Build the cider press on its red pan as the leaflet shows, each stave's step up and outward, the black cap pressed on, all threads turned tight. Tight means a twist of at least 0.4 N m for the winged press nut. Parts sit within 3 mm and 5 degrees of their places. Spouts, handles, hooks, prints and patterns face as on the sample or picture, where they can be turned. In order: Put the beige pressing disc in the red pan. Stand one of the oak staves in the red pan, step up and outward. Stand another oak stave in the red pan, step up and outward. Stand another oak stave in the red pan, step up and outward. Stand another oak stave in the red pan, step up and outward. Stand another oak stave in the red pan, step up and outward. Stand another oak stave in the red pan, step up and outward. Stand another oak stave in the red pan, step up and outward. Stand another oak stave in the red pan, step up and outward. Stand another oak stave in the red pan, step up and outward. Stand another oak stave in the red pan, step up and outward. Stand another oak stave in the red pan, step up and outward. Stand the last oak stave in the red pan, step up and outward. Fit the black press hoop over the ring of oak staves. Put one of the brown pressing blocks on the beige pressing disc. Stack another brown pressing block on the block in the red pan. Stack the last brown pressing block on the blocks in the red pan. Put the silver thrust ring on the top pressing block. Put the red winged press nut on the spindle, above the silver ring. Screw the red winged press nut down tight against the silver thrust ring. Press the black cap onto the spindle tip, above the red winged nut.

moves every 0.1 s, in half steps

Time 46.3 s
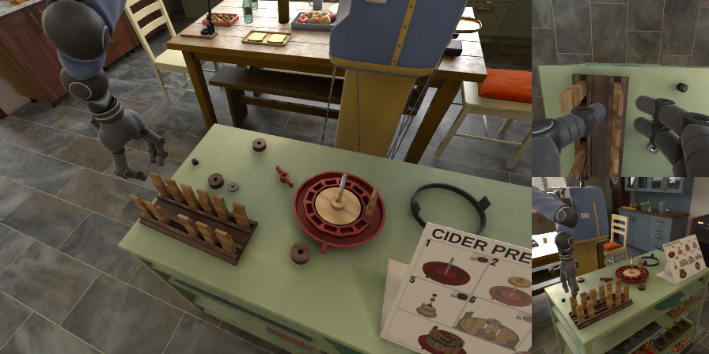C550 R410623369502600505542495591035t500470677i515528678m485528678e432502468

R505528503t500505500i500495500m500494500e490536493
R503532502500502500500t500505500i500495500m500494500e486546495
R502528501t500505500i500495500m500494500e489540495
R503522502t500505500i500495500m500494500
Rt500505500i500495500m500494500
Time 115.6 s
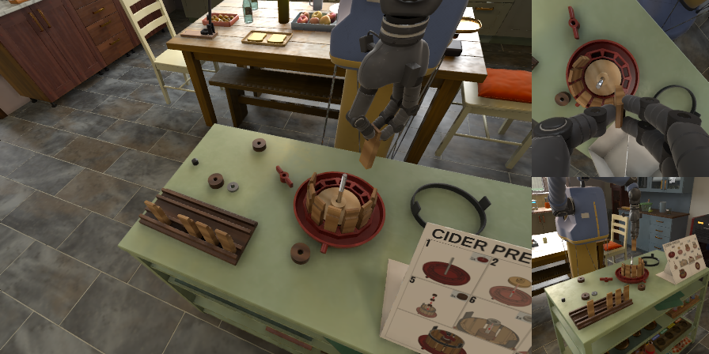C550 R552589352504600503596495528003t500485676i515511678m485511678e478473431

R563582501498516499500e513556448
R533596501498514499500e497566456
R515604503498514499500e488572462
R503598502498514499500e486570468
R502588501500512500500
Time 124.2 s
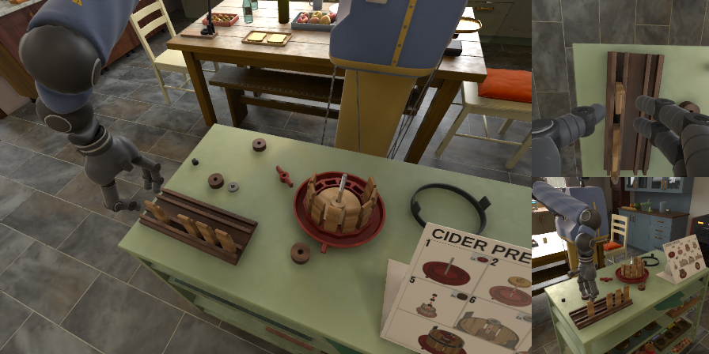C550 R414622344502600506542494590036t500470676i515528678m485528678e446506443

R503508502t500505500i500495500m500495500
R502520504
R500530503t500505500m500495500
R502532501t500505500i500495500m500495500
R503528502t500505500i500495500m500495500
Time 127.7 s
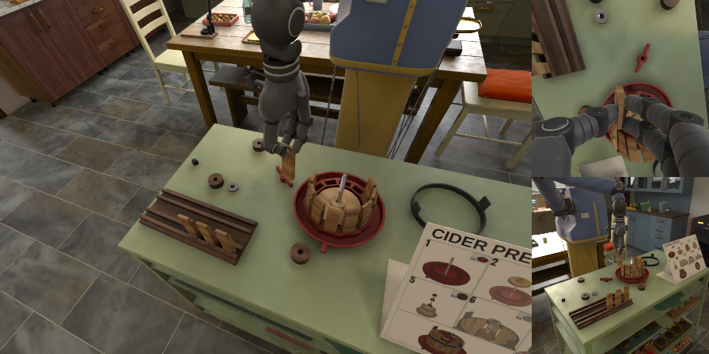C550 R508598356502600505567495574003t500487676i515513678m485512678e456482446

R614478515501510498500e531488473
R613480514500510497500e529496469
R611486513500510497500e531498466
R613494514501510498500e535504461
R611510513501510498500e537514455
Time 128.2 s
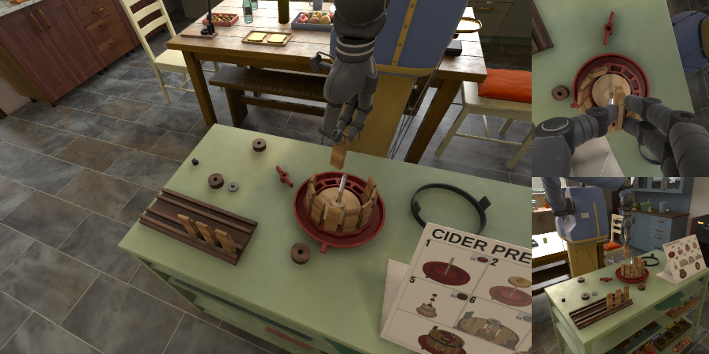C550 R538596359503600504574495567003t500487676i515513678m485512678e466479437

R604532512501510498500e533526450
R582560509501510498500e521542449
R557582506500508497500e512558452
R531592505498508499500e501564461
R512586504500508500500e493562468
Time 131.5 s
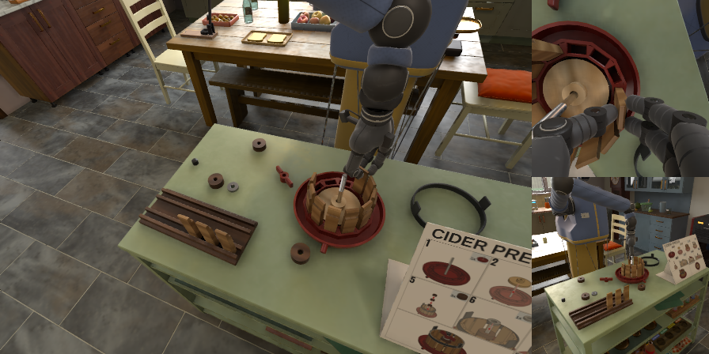C550 R554630361506600506579492561008t500485676i515516678m485516678e470502420

Rt500498500
hold
Rt500497501
hold
hold
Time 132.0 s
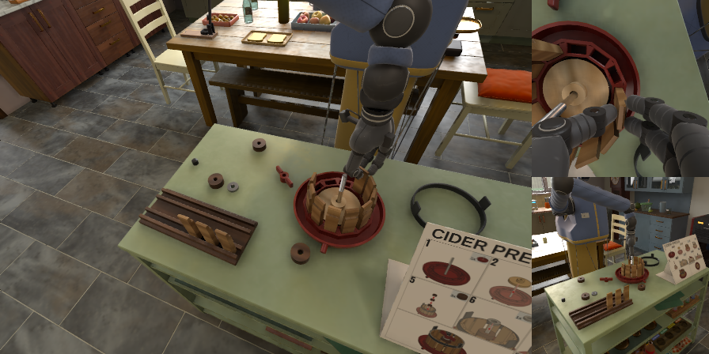C550 R554630361506600505579492561009t500484676i515516678m485516678e471501420

R501480498t500489501i500507500m500508500
R498462499t500481500i500512500m500512500
R487442498501498498500t500484500m500511500e495466521
R472434495500496500500t500494500
R444438485500492500500t500501500
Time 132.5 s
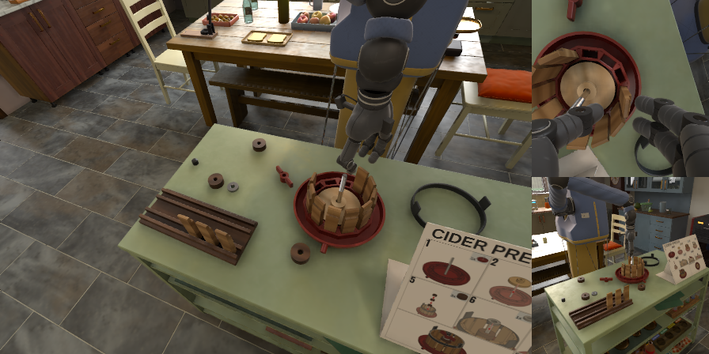C550 R549618360506600505578492562038t500468676i515528678m485528678e469494424

R417456478500490500500t500503500
R400472476500488503500
R397484476500488503500e475488532
R400490476499488502500e476490530
R398494474499488502500e477496525
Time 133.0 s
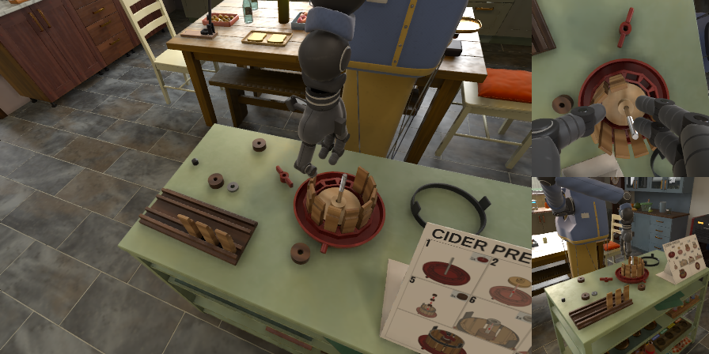C550 R521612353506600506570491570036t500470676i515528678m485528678e461490434

R398494474499488502500e481500521
R398494474499488502500e484502516
R397496476498488503500e486502512
R395496475498488503500e490502510
R397496476499488502500e494504505
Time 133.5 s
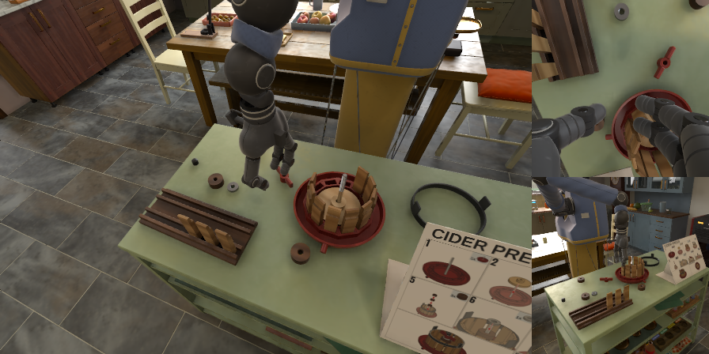C550 R493612346505600506562492578036t500470676i515528678m485528678e456489440

R397496476499488502500
R398494474498488503500
R400496476499488504500
R397498476499488504500
R397500476499488502500e493534485
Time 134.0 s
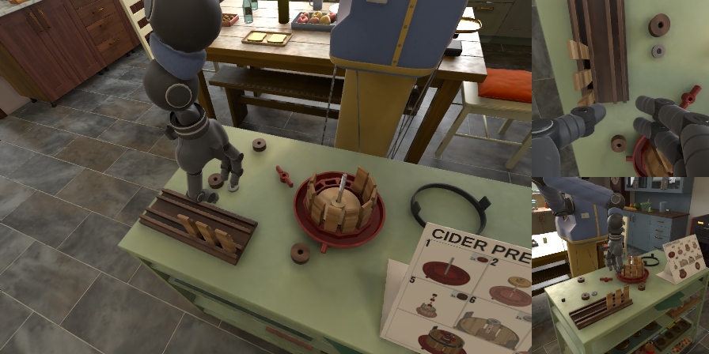C550 R464611339504600507552492585036t500470676i515528678m485528678e456490440

R399506477499488502500e492542480
R401516477498488503500e501538474
R415528479498488503500
R434538483498490503500e501550471
R461536489498492503500e493552478
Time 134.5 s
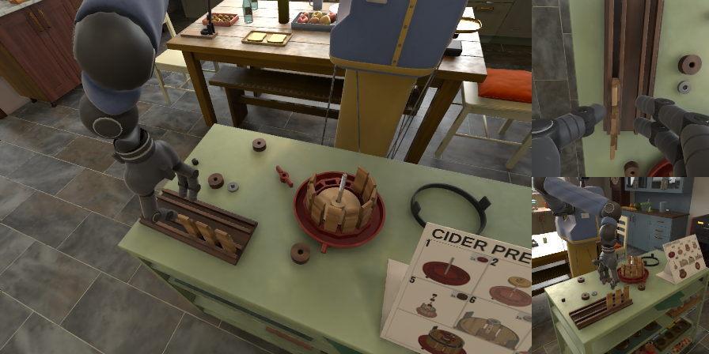C550 R440619333503600506543493590036t500470676i515528678m485528678e455500435

R487530498499494502500e493542485
R499516502e498526489
Re501514491
hold
hold
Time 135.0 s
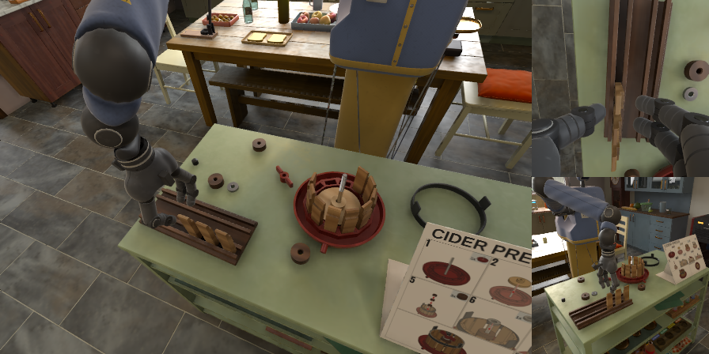C550 R439622333502600506541494591036t500470676i515528678m485528678e453504434

R504508501t500504500i500495500m500495500
R504520501t500505500
R503530502i500495500m500495500
R503532502t500505500i500495500m500495500
R503528502499498502500t500505500i500495500m500495500
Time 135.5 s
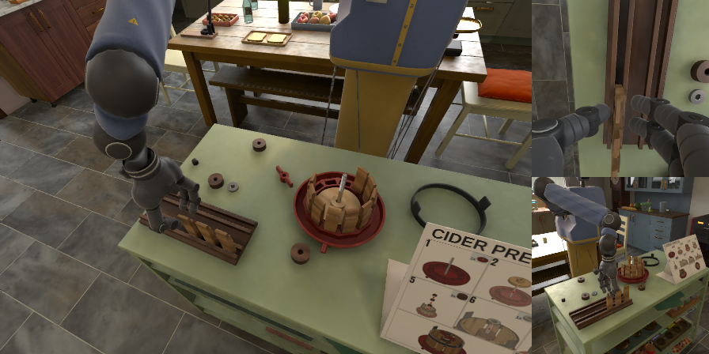C550 R439629333502600506541494591023t500476676i515522678m485522678e453508434

R503518502i500495500m500495500
R503508502t500504500i500495500m500495500
Rt500504500i500495500m500495500
Rt500504500i500495500m500495500
Rt500504500i500495500m500494500
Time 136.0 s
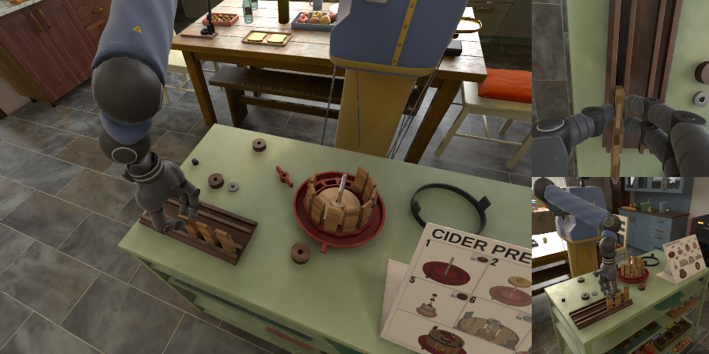C550 R439632333502600506541494591009t500483676i515515678m485514678e452509434

Rt500504500i500495500m500494500
Rt500504500i500494500m500494500
Rt500502499i500498499m500497499
Rt500509496i500494497m500493497
R502496501t500515493i500490494m500489494
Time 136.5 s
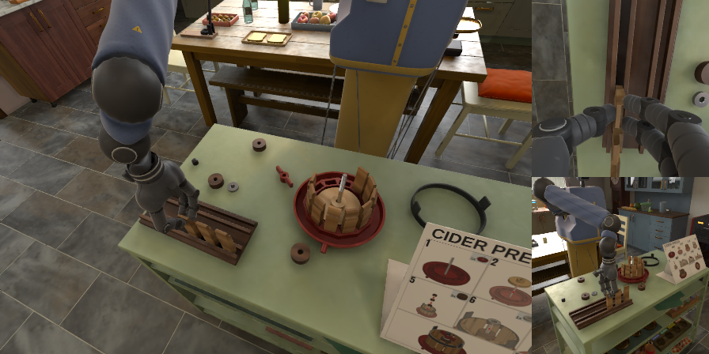C550 R439632333502600506541494591004t500484676i515512678m485511678e452509434

R502480501t500516492i500488494m500488494
R503460502t500516493i500488495
R504430501
R506406502m500488495
R515394506
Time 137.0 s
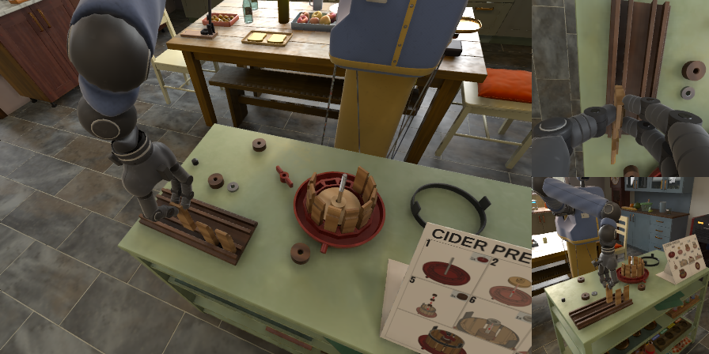C550 R440616333502600505541495591003t500485676i515511678m485510678e453502436

R530396509
R554410516e519450508
R576428524e514454515
R591448530
R599466533
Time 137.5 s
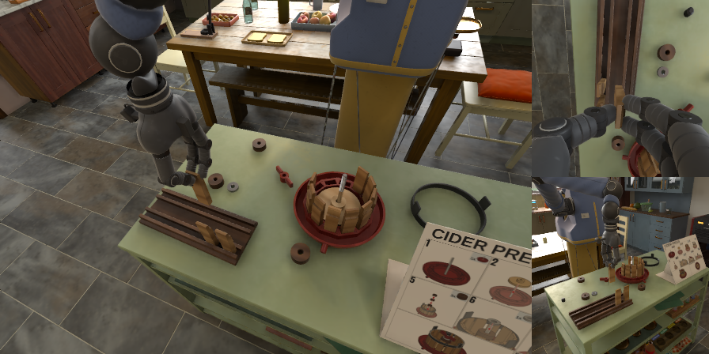C550 R458596339501600505541495591003t500485676i515511678m485510678e455488443

R603482534
R606492533
R609496533
R609496533e507488500
R606498533501498498500e523466499
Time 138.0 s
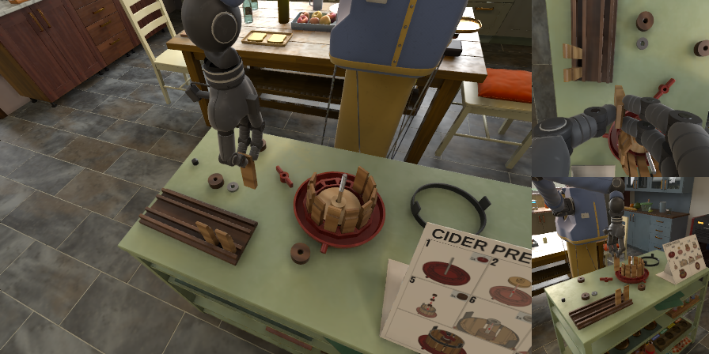C550 R485595348501600505541495591003t500485676i515511678m485510678e455483447

R608498535e523470495
R608498535e516488492
R608500535e511498488
R605500535e513502485
R606500533e515502482
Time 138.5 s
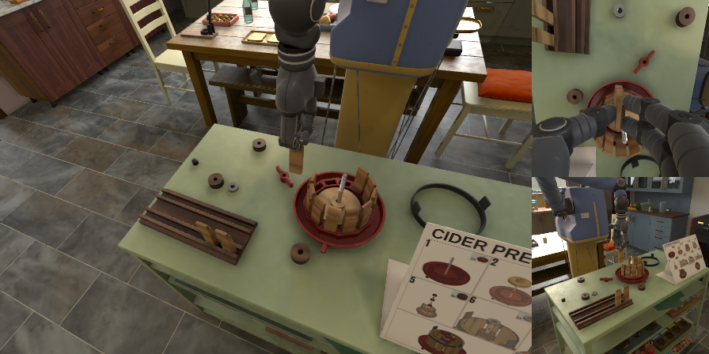C550 R513595357500600505540495592003t500485676i515511678m485510678e460477445

R606504533e517504476
R606510533e520506472
R603522531
R597536529
R582558526
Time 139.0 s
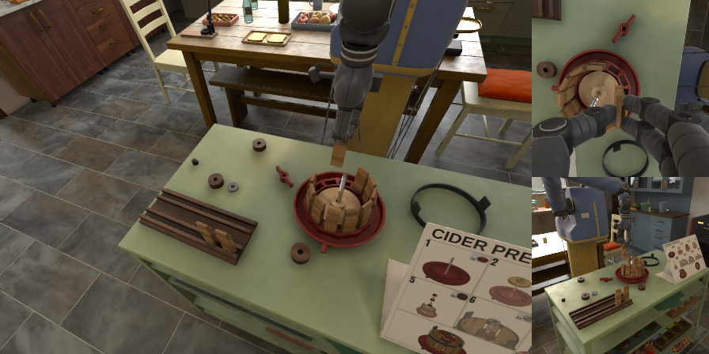C550 R540602365500600505540495592003t500485676i515511678m485510678e467479437

R564576521
R540582513e505548462
R520578507498498499500e498550469
R508558503e487558476
R503536502e485548487
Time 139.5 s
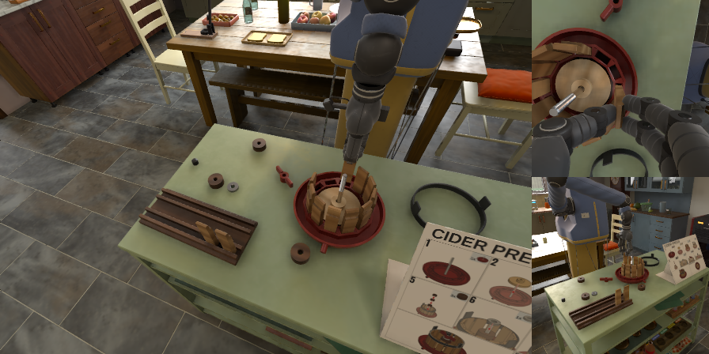C550 R547622367501600505539495592003t500485676i515511678m485510678e468492426

R500516503
hold
R504496501
hold
hold
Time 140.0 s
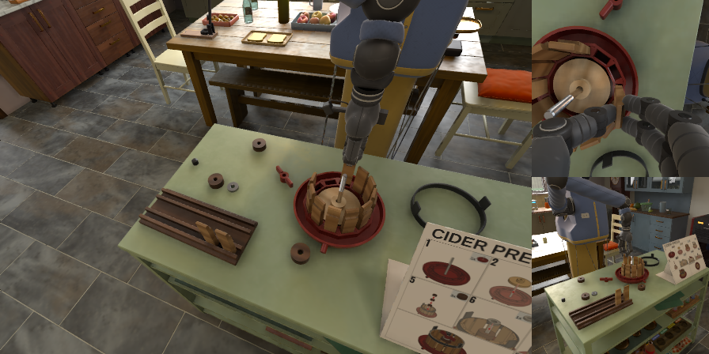C550 R547623368501600505539495592003t500485676i515511678m485510678e467495426

R500502500501500498500
R500504500504502498500
R500506500
R503506500501500498500
R503506502
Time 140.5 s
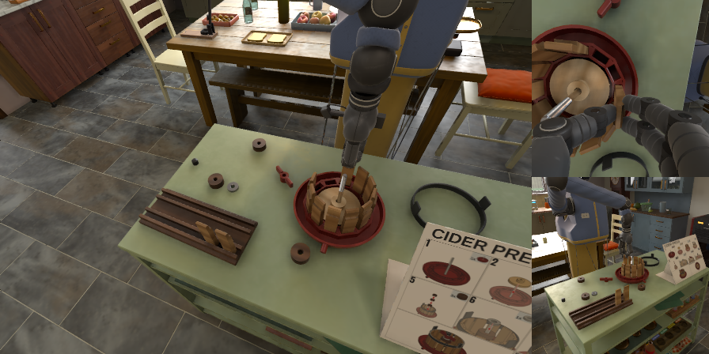C550 R547625367503600507539493592003t500485676i515511678m485510678e467496425

R503506502
R502508501
R503508500
R503508500
R503506502
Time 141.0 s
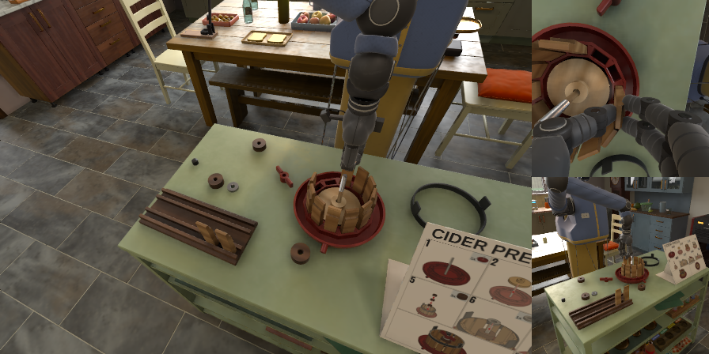C550 R547628367503600507539493592003t500485676i515511678m485510678e466498425

R503506502
R502506501
R502506501
R502506501
hold
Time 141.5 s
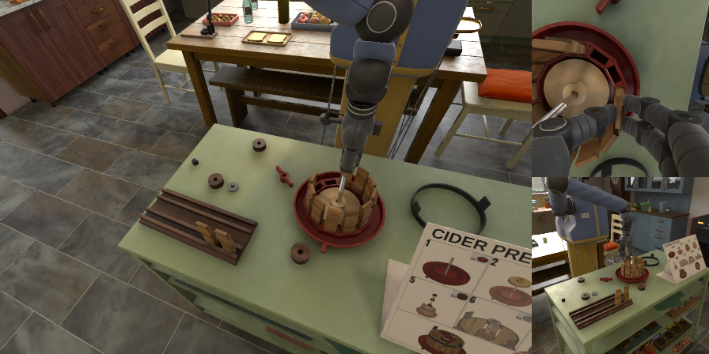C550 R547630368503600507539492592003t500485676i515511678m485510678e466500424

R504500501
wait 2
Rt500512495i500491497m500490496
Rt500504499i500497499m500497499
R502496501t500499500i500501500m500501500
Rt500498500i500502500m500502500
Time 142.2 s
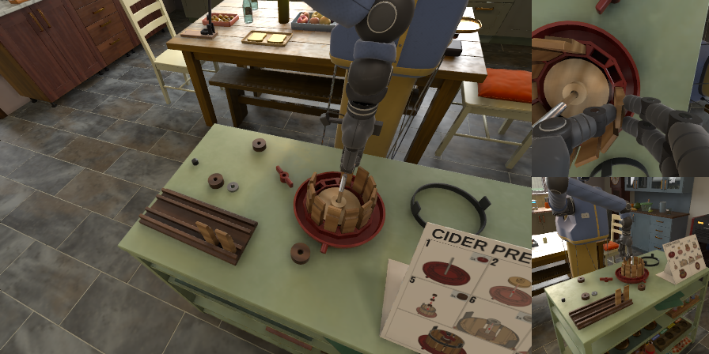C550 R547630367503600507539493592006t500484676i515513678m485512678e466500424

Rt500497500i500503500m500503500
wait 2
Rt500501500i500502500m500503500
Rt500501500
hold
Ri500501500
Rt500499500
hold
R502496501t500496500i500504500m500504500
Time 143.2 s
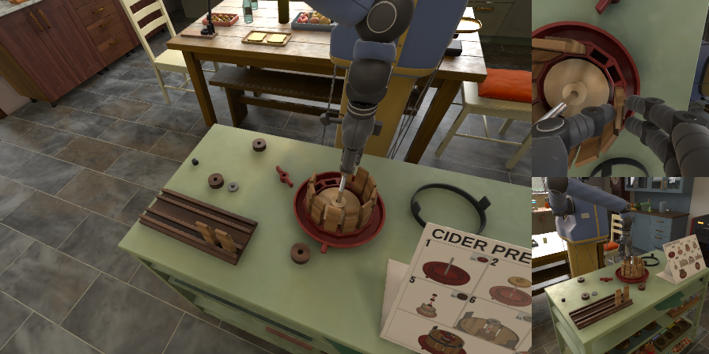C550 R547630367503600507539493592013t500482676i515517678m485517678e466500424

R502480501t500488500i500512500m500512500
R500462500
R486450492e495472518
R463452483e490470525
R434464473
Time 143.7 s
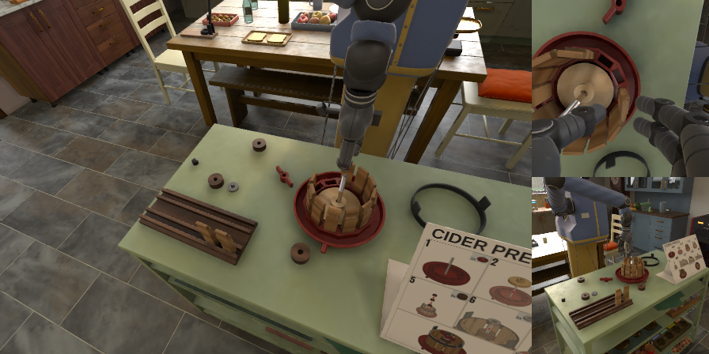C550 R543621366503600507539493592036t500470676i515528678m485528678e465494428

R412476462499502502500
R401484457
R398490457e479498522
R399492456
R401494457
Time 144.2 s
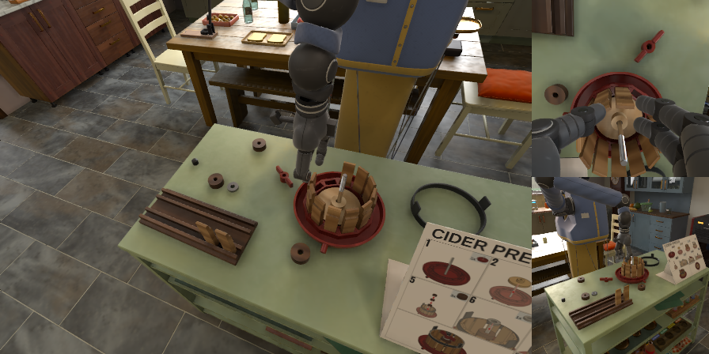C550 R516617354503600507540493591036t500470676i515529678m485529678e458493436

R398494457
R398496457499502502500
R401496457e498506499
R398496457
R401494457498502503500
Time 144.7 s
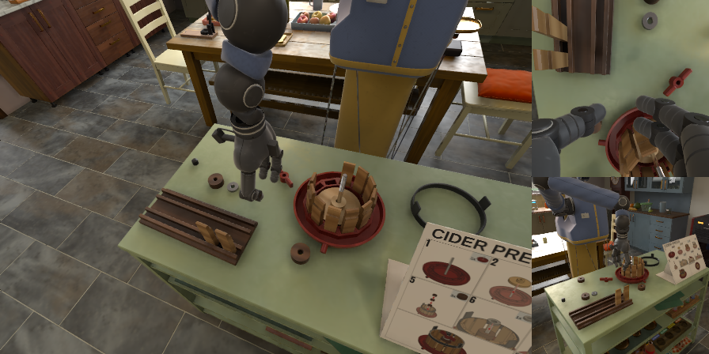C550 R487617342504600507541492591036t500470676i515529678m485529678e456494437

R401496457
R398498457
R400504458499500504500
R412510462e520524465
R424516466e520528465
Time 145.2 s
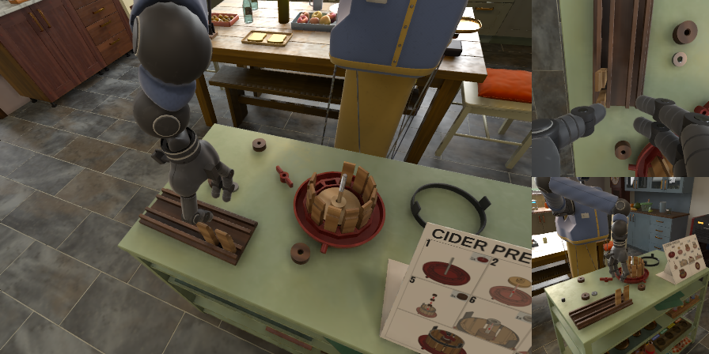C550 R460618331503600507542493591036t500470676i515529678m485529678e458499432

R450520477498502503500
R475522490
R491512499
hold
hold
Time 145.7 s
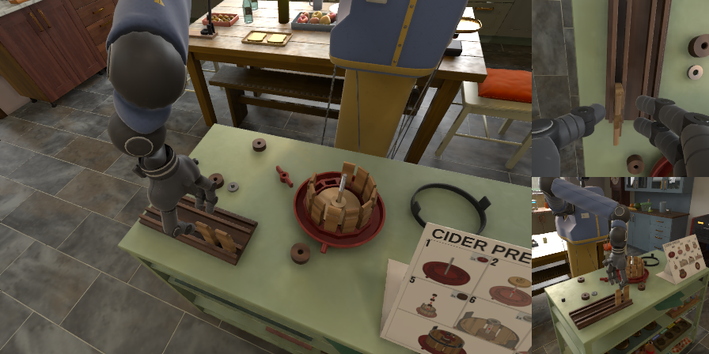C550 R452622327502600506543494590036t500470676i515529678m485529678e459502429

hold
R504508501t500504500i500495500m500495500
R504522501m500494500
R503532500t500504500i500495500m500494500
R502534501t500504500i500495500m500494500
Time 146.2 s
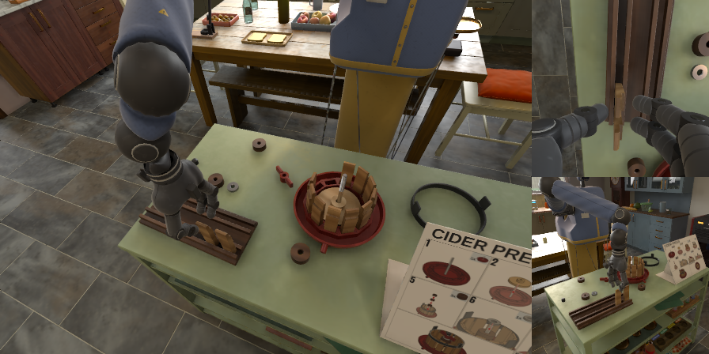C550 R452626327502600506543494590028t500474676i515524678m485523678e459505428

R503528502t500504500i500495500m500494500
R503518502500500500500t500504500i500495500m500494500
R503508502t500504501i500495500m500494500e499524492
Rt500504501i500495500m500494500e499522492
Rt500505500i500495500m500494500
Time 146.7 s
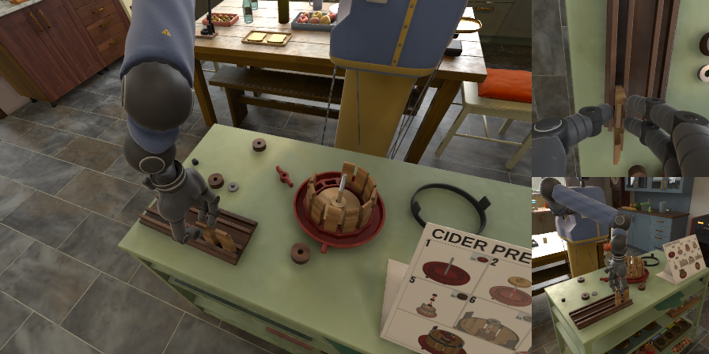C550 R452632327502600506543494590014t500480677i515517678m485515679e457509428

Rt500506500i500495500m500494500
Rt500506500i500495500m500494500
Rt500503500i500494500
Rt500504498i500497499m500496498
Rt500510495i500493497m500492496
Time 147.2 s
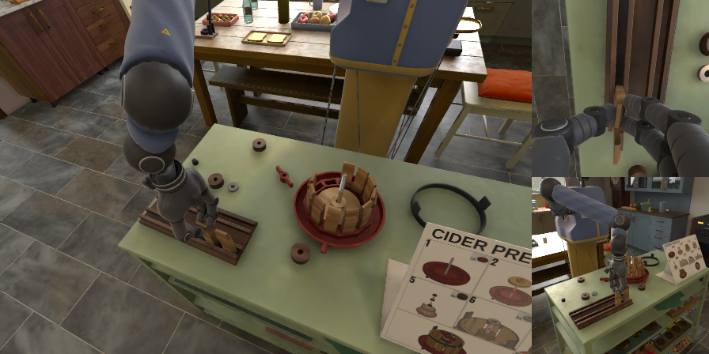C550 R452631327502600506543494590005t500483678i515512679m485510679e457509428

R502496501t500517492i500489495m500488494
R502480501t500518492i500488494m500487494
R506458502i500488494m500486494
R519434508500498500500
R536422518500494500500i500488495
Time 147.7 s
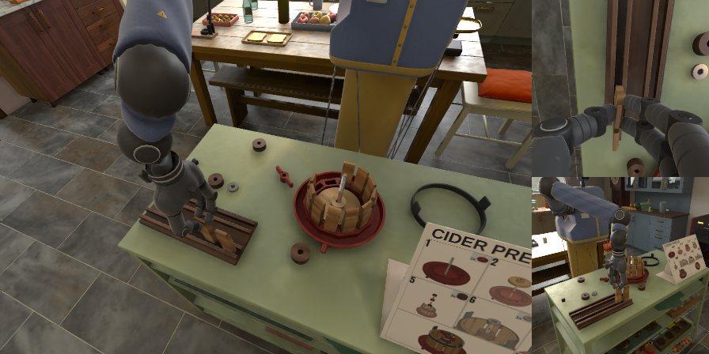C550 R453624328502600506542494590003t500485677i515512678m485509678e458505430

R560422530500490500500
R578434538502486501500
R589446544502484501500e505456521
R594454544501484498500e505460521
R597458547501484498500
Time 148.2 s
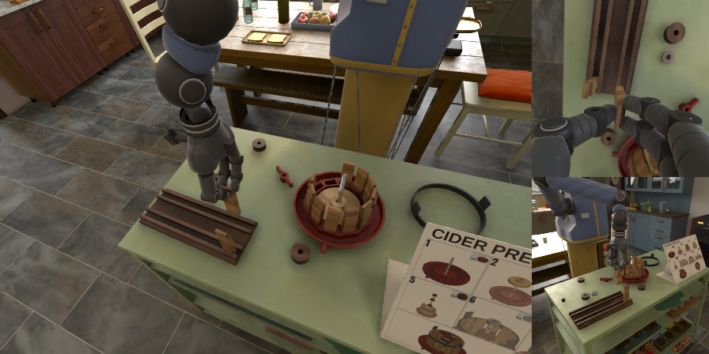C550 R473608337500600505531495595003t500485677i515512678m485509678e457490438

R599462548501484498500
R599466548501484498500
R599464548503484500500
R599466548504484498500e514472505
R600466546502484497500
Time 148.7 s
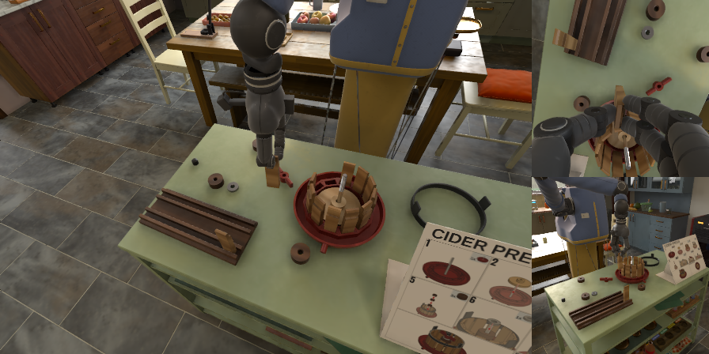C550 R499598350499600506516494599003t500485677i515512678m485509678e459481443

R601466547501484498500
R599470548501484498500
R600478549501484498500
R603492548503484500500e522488486
R594518544503484500500e522500476
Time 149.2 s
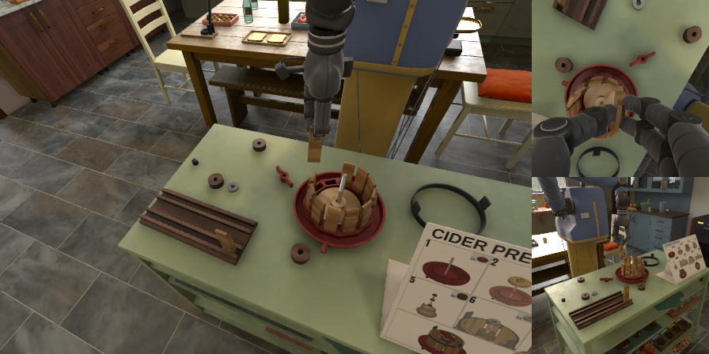C550 R525592363498600506501494600003t500485677i515512678m485509678e464475443

R581546538502484497500e515518469
R555576526502484497500
R530594514501484498500
R514598505501486498500
R508588503498488499500
